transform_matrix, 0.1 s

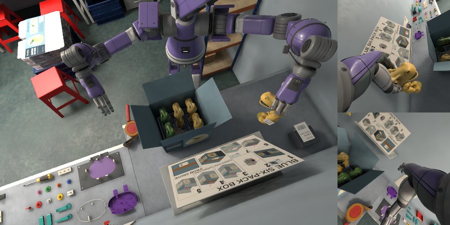R 468 -372 1315, 17 0 -99, 81 57 14, 96, tips 15 -36 106, 21 130 107, 4 130 109, -13 131 104. L 520 354 1396, 11 14 -98, -82 57 -1, 48, tips 15 -12 124, 21 -72 126, 4 -78 126, -13 -70 122. Base. Camera 812 -3 2097, -34 -8 -94, -3 100 -8
right matrix: -0.566 0.807 0.169 0.468 0.819 0.573 0.004 -0.372 -0.094 0.141 -0.986 1.315; gripper: 0.096; thumb: 0.015 -0.036 0.106; index: 0.021 0.130 0.107; middle: 0.004 0.130 0.109; ring: -0.013 0.131 0.104
left matrix: -0.555 -0.825 0.107 0.520 -0.813 0.565 0.139 0.354 -0.175 -0.009 -0.985 1.396; gripper: 0.048; thumb: 0.015 -0.012 0.124; index: 0.021 -0.072 0.126; middle: 0.004 -0.078 0.126; ring: -0.013 -0.070 0.122
base: 0.000 0.000 0.000

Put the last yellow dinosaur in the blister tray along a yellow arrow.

right matrix: -0.566 0.807 0.169 0.468 0.819 0.573 0.005 -0.373 -0.093 0.141 -0.986 1.315; thumb: 0.015 -0.036 0.107; middle: 0.003 0.130 0.108
left matrix: -0.654 -0.747 0.116 0.521 -0.740 0.664 0.105 0.305 -0.156 -0.017 -0.988 1.425; gripper: 0.033; thumb: 0.016 -0.034 0.121; index: 0.021 -0.060 0.122; middle: 0.004 -0.070 0.124; ring: -0.013 -0.069 0.122
